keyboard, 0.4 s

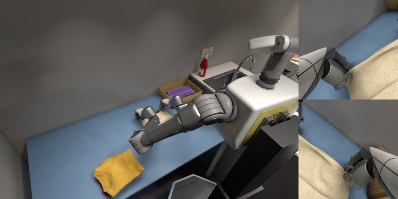R 179 1065 1090, -4 100 5, -55 -6 83, 2, tips 18 47 130, 24 65 134, 7 66 134, -11 63 132. L -5 1065 978, -4 100 6, 54 7 -84, 4, tips 18 -47 130, 24 -66 134, 7 -69 134, -11 -65 131. Base. Camera 1081, 4 66 75, 100 -5 0

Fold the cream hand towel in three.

R> d2 s3 x2 thumb 1 2 -1 index -1 -1 -1 middle -1 -2 0 ring 0 -2 0 L> d2 s3 x4 index 0 1 0
